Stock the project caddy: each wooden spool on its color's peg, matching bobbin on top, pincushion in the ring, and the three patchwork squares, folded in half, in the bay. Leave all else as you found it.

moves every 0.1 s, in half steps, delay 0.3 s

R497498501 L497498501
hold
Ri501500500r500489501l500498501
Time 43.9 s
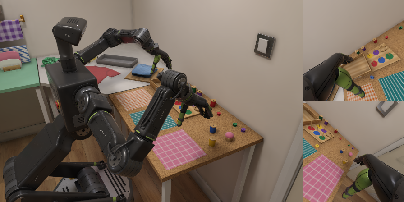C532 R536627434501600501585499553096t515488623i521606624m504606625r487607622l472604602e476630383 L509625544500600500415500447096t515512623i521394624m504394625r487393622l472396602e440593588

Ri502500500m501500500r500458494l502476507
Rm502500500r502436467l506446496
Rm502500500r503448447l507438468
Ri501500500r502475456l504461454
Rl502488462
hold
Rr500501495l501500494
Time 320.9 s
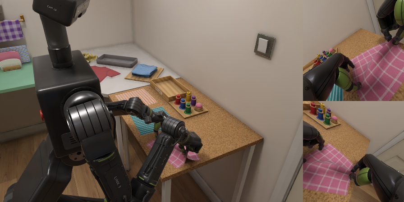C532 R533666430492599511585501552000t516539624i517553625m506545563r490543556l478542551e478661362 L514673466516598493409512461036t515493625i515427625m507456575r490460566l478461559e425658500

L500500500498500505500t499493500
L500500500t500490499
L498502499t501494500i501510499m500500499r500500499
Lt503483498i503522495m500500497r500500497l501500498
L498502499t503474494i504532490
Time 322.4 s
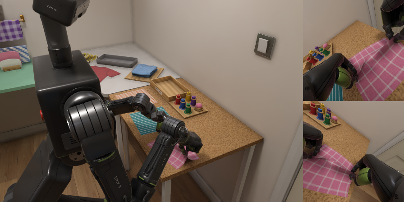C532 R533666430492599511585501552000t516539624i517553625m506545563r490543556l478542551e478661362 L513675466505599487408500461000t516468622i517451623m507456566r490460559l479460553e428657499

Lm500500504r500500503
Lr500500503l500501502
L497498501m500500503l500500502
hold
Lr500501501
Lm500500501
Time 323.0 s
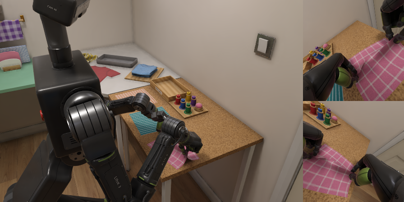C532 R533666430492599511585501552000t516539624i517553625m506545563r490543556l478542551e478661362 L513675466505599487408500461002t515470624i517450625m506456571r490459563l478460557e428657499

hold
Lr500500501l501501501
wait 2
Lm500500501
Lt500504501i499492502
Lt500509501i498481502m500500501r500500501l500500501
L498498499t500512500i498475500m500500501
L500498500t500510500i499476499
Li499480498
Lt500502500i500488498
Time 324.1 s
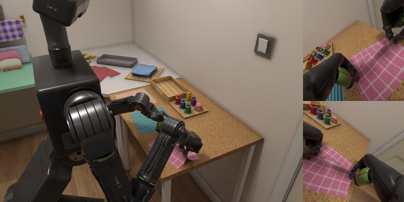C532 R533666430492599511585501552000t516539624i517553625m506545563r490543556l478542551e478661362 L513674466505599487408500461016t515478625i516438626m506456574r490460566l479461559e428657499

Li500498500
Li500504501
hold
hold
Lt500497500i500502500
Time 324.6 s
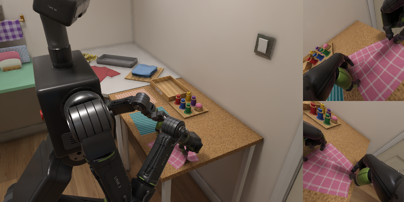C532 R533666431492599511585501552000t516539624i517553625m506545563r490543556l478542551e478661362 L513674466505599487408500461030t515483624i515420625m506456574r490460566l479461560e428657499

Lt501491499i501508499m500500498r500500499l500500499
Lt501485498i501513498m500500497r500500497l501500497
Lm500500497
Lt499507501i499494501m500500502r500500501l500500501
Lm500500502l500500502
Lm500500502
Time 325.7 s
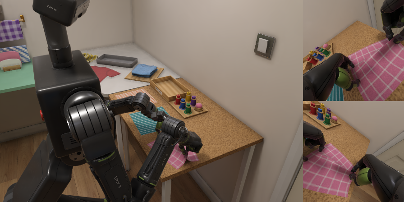C532 R533666430492599511585501552000t516539624i517553625m506545563r490543556l478542551e478661362 L513674466505599487408500461027t515482624i515424625m506456574r490460566l479461560e428657499

hold
L498494499t500493500i500505500
L498492499
L498492499501500498500
L496494500t500496500i500505500
L496498500501500498500t501495499i501505499
Lt502484496i502516496m500500498r500500498l500499498
L498502499t500496499i500504499m499500500r499500500l501500500
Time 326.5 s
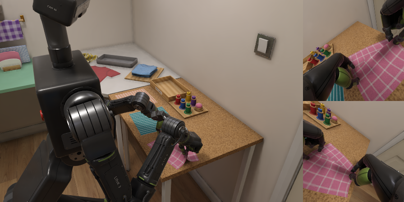C532 R533666430492599511585501552000t516539624i517553625m506545563r490543556l478542551e478661362 L513673466506599488408501461017t515475625i515429625m506457574r490460566l479461560e428657499

L498504499t501490497i501510498m500500498r500500498l500500498
L498504499t499509502i499493502m500500501r500500501l500500501
L500504500m500500501l500500501
hold
Lr500500501
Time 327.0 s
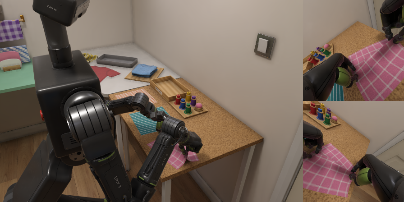C532 R533666430492599511585501552000t516539624i517553625m506545563r490543556l478542551e478661362 L513674466506599488408501461001t516465622i516441623m506457573r490460564l478461558e428658499

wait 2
Lt500496501i500503501
hold
Li500504500
Lt500493498i500506498
Lt501483495i502516495m500500498r500500498l500500498
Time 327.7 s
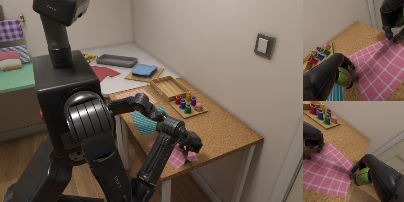C532 R533666430492599511585501552000t516539624i517553625m506545563r490543556l478542551e478661362 L513674466506599488408501461011t515471624i516434626m506457574r490460566l479461560e428658499

Lt502478492i503520493m500500497r500500497l501500497
Lt502484494i503515494m500500497
Lt499509503i498491503m500500502r500500502l500500502
Lt499510503i498491503m500500502r500500502l500500502
Lm500500502
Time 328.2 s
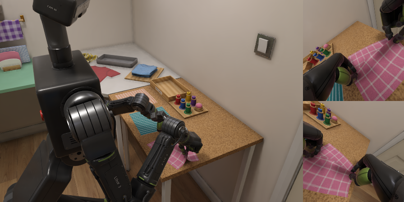C532 R533666431492599511585501552000t516539624i517553625m506545563r490543556l478542551e478661362 L513675466506599488408501461000t516458622i517448622m506456572r490460564l479461558e428658499

Lm500500501r500500501
Lt500504501i500498501
Lt500504501i500497501
Lt500512500i499489500
L500498500499500502500t500514500i499487500
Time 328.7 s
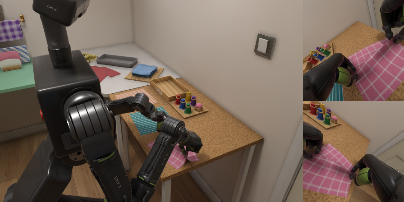C532 R533666430492599511585501552000t516539624i517553625m506545563r490543556l478542551e478661362 L513674466506599488408501461003t515466624i516440625m506456574r490460566l479461559e428658499

L500498500498500504500t500514500i499487500
Lt500507500i499491500
Lt500499500
Lt500493500i500501500
Lt501484498i502513498m500500498r500499498l500500499
Lt502477494i503524494m500500497r500500497l501500497
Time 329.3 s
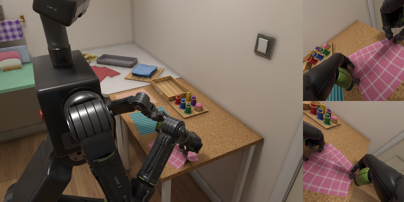C532 R533666430492599511585501552000t516539624i517553625m506545563r490543556l478542551e478661362 L513674466505599487408499461025t515481624i515426625m506456574r490460566l479461559e428657499

Lt502475491i503527491m500500497
L498500499502500496500t499510502i499493502m500500499r500500499l501500500
L498500499502500495500t499518505i498484505m500500502r500500502l500500502
L497500501t499520505i498482505
Lt499508501i499494501m500500502
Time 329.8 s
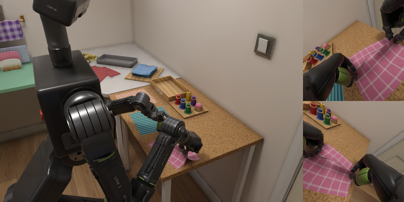C532 R533666431492599511585501552000t516539624i517553625m506545563r490543556l478542551e478661362 L513674466505599487408500461000t516459620i517445621m506457571r490460563l479461557e428657499

Lt499505501m500500501l500500501
L496502498t499504500
Li500501500
Lt499504500
hold
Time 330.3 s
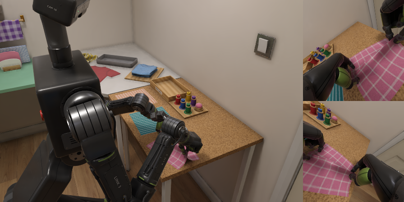C532 R533666430492599511585501552000t516539624i517553625m506545563r490543556l478542551e478661362 L513674466507599488408502461017t515476624i515430626m506457574r490460566l479461559e427658499

hold
L498496499499500502500t499504501
L498488499498500505500
L498482499496500509500t500501501
L498478499493500510500t500498500
L495480496492500514500t501497500
L492484492493500516500e532488508
L491486491492500518500e535480520
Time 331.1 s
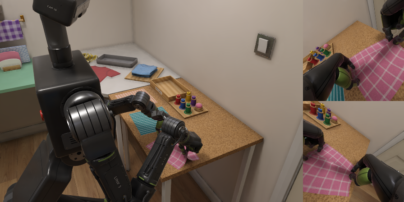C532 R533666430492599511585501552000t516539624i517553625m506545563r490543556l478542551e478661362 L513672465502599486408496461021t514479625i515430626m506457574r490460566l479461559e431657498

L490488493492500518500e530480522
L490492493491500516500e523484517
L490496493494500513500e517488512
L493508497497500507500
L496518498
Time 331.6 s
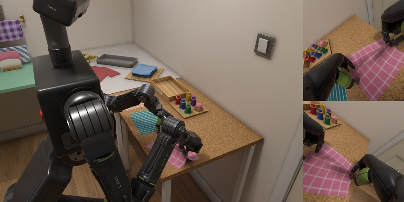C532 R533666431492599511585501552000t516539624i517553625m506545563r490543556l478542551e478661362 L511669463487597478410479462019t515477625i515430626m506457574r490460566l479461559e439653502

L497518501
L497512501
L498508499
L498502499
hold
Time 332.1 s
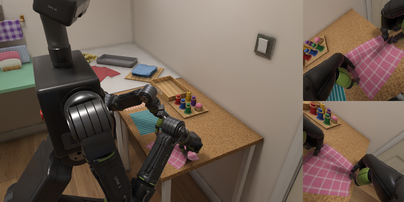C532 R533666431492599511585501552000t516539624i517553625m506545563r490543556l478542551e478661362 L509672463483596476411474463019t515477625i515430626m506457574r490460566l479461559e438653502

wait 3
L498500499
L496500498
L493500497
L491498496
L489498495
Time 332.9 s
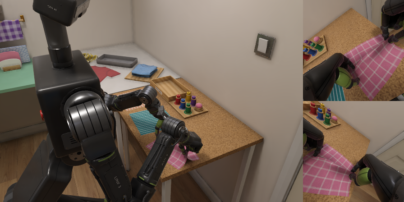C532 R533666431492599511585501552000t516539624i517553625m506545563r490543556l478542551e478661362 L509673462483596476411474463019t515477625i515430626m506457574r490460566l479461559e437653502

L487498494
L487498494
L489498495
L491498496
L493498497
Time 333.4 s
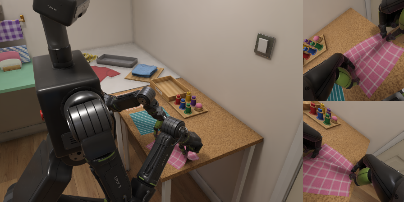C532 R533666431492599511585501552000t516539624i517553625m506545563r490543556l478542551e478661362 L507673461483596476411474463019t515477625i515430626m506457574r490460566l479461559e436654502

hold
hold
hold
hold
L500490500t500510500i500489500
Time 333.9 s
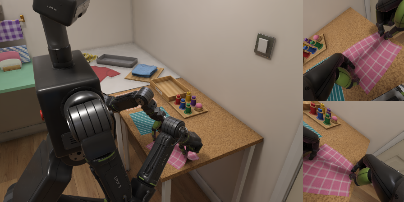C532 R533666431492599511585501552000t516539624i517553625m506545563r490543556l478542551e478661362 L505673460483596476411474463019t515477625i515430626m506457574r490460566l479461559e435654502

L500480500502500496500t500516500i500483500
L502480501503498493500
L501486503503496493500t500509499
L503492503504498491500
L505498502508498488500
L505500502508496488500
L504502502506496487500
